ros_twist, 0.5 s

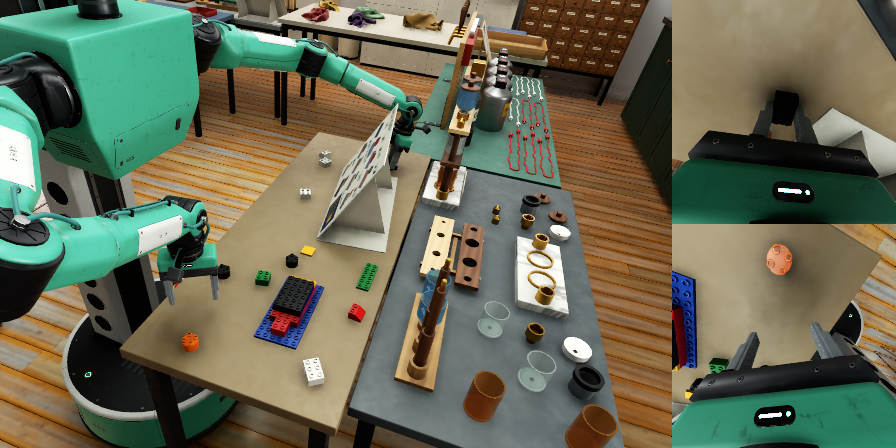R 336 -169 774, 0 -1 -100, -80 -60 0, 77. L 525 696 741, -16 -11 -98, 52 -85 1, 30. Base. Camera 824 -684 1475, -27 76 -59, 92 38 8

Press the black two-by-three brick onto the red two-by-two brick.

right_twist: {linear: {x: 0.000, y: 0.000, z: 0.000}, angular: {x: 0.00, y: 0.00, z: 0.00}}
right_gripper: {position: 0.077}
left_twist: {linear: {x: 0.000, y: 0.001, z: 0.028}, angular: {x: 0.00, y: 0.00, z: 0.00}}
left_gripper: {position: 0.021}
cmd_vel: {linear: {x: 0.000, y: 0.000}, angular: {z: 0.000}}
